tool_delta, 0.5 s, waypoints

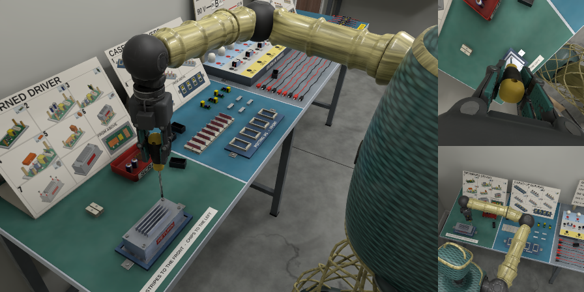R -133 510 615, 0 100 -1, 99 0 -14, 31. Base. Camera 726, 2 62 78, 100 -3 0

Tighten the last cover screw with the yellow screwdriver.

R499501500500500382495 B500500500
